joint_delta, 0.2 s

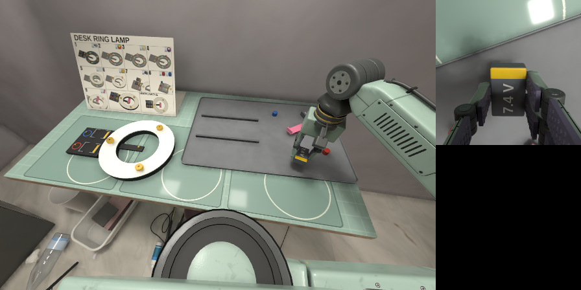R joints 99 99 -75 119 105 -99 47, 546 -249 86, 0 -1 -100, 41 91 -1, 35. Torso joints 585. Base. Head 3 52. Camera 231 4 508, 62 3 -79, 5 -100 0

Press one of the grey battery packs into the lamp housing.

R454505513558524511516489 B500500500 E501500
